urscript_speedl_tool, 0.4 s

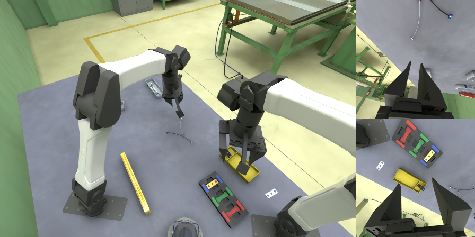R 178 504 266, 1 100 -2, -99 2 15, 75. L -13 547 555, 6 92 40, -99 10 -8, 23. Camera 642, 0 76 65, 100 0 0

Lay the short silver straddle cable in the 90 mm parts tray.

speedl(in_tool([0.000, 0.000, 0.000, 0.00, 0.00, 0.00]), a=5) # right
rq_move(0) # right
speedl(in_tool([0.150, -0.046, 0.057, -0.18, 0.18, 0.15]), a=5) # left
rq_move(178) # left
